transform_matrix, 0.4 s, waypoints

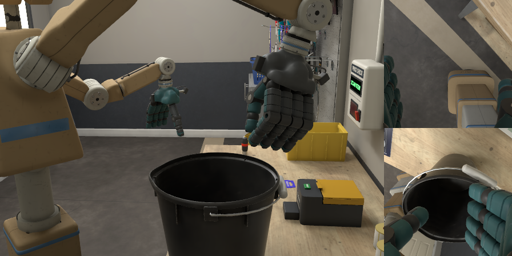R 366 -585 1252, -26 20 -94, -30 -95 -12, 62, tips 0 -45 180, 43 42 183, 14 42 183, -14 42 183, -43 42 183. L 653 242 1024, 0 0 -100, 0 -100 0, 156, tips 0 97 180, 43 -93 183, 14 -93 183, -14 -93 183, -43 -93 183. Camera -260 -1159 1514, 57 77 -29, 79 -61 -3
right matrix: 0.917 -0.298 -0.264 0.366 -0.250 -0.947 0.202 -0.585 -0.311 -0.119 -0.943 1.252; gripper: 0.062; thumb: 0.000 -0.045 0.180; index: 0.043 0.042 0.183; middle: 0.014 0.042 0.183; ring: -0.014 0.042 0.183; little: -0.043 0.042 0.183
left matrix: 1.000 0.001 -0.001 0.653 0.001 -1.000 0.002 0.242 -0.001 -0.002 -1.000 1.024; gripper: 0.156; thumb: 0.000 0.097 0.180; index: 0.043 -0.093 0.183; middle: 0.014 -0.093 0.183; ring: -0.014 -0.093 0.183; little: -0.043 -0.093 0.183

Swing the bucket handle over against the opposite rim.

right matrix: 0.957 0.141 -0.253 0.363 0.193 -0.962 0.194 -0.623 -0.216 -0.235 -0.948 1.231; thumb: 0.000 -0.046 0.180
left matrix: 1.000 0.001 -0.001 0.653 0.001 -1.000 0.001 0.241 -0.001 -0.001 -1.000 1.024
